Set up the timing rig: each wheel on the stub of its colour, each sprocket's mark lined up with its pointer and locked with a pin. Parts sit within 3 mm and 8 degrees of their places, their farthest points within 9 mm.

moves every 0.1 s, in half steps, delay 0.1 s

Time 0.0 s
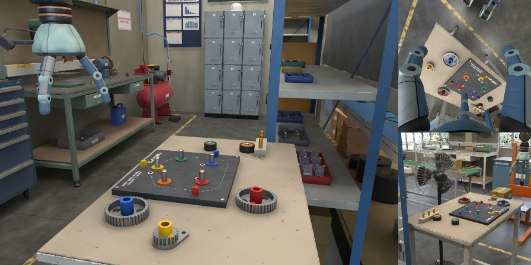C516 R429529408500600500505500600142t500418647i571541647m429541647e347438410

hold
B501501500
B502504499
B504508498
B507511496
B510515495
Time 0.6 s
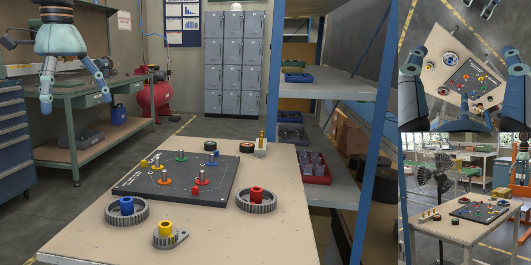C516 R430529409500600500505500600142t500418647i571541647m429541647e348438411

B512519494
B513522494
B515525493
B517528491
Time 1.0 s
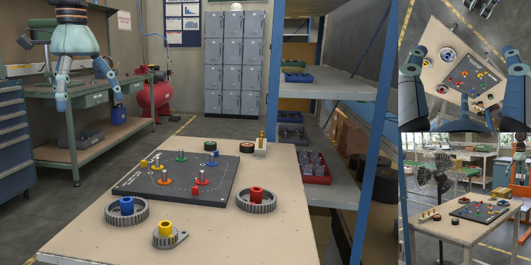C516 R435529415500600500507500600142t500418647i571541647m429541647e353438419

B519530490
B520532490
B521534490
B522536489
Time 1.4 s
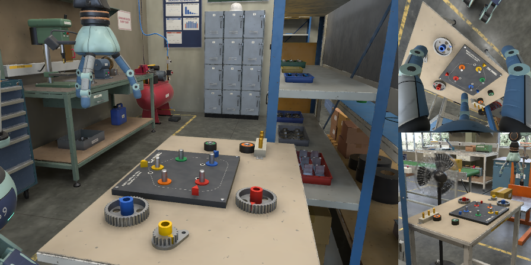C516 R444529425500600500510500600142t500418647i571541647m429541647e362438431

B522536489
B523538489
B524538489
B524538488
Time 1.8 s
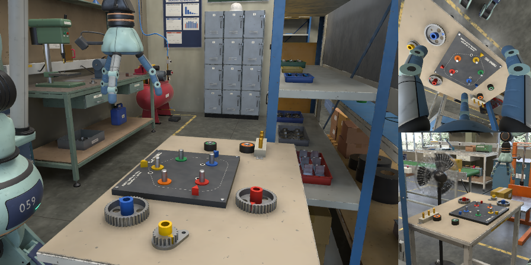C516 R457529439500600500514500599142t500418647i571541647m429541647e377438450

B523537488
B522536489
B522536489
B521534490
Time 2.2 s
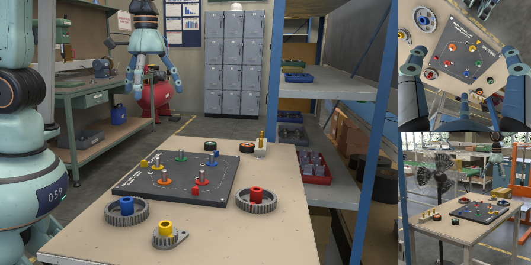C516 R469529451500600500517500599142t500418647i571541647m429541647e389438464

B520532490
B519531491
B518528491
B516526492
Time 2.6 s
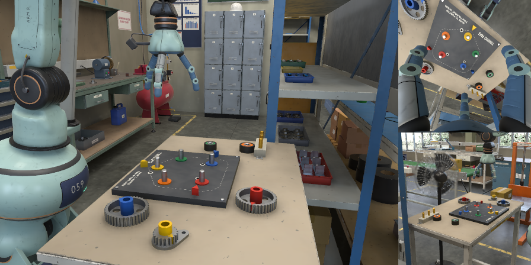C516 R478529460500600499520500598142t500418647i571541647m429541647e397438473

B513522493
B511519494
B510515495
B508512497
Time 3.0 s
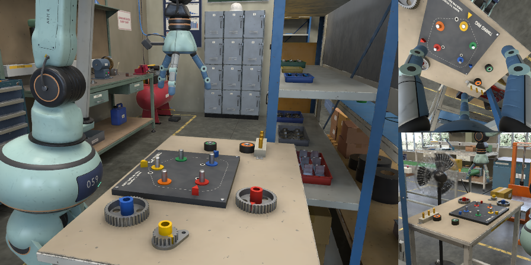C516 R486529467500600499522501598142t500418647i571541647m429541647e405438482

B505509498
hold
hold
hold
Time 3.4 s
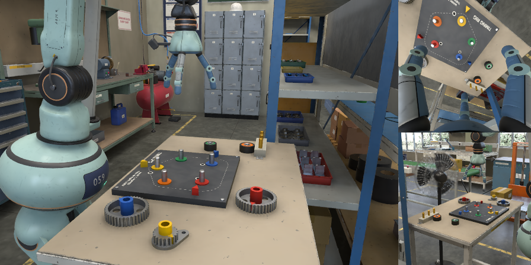C516 R489529470500600499523501597142t500418647i571541647m429541647e409438485

hold
hold
hold
hold
